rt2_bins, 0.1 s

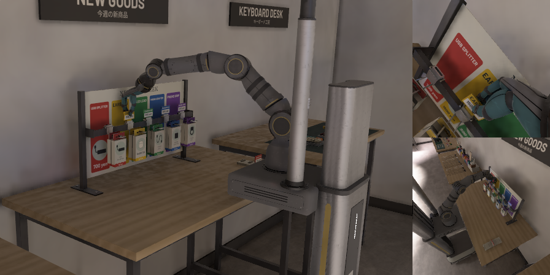R 657 169 277, 8 -1 -100, 99 11 8, 0, tips 13 33 104, 18 47 105, 4 45 105. Base. Camera -687 1516 622, 57 -79 -22, -81 -59 3

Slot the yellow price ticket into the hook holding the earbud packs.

0 128 128 127 128 128 129 253 128 128 128 128 128 128 128 128 128 128 128 128
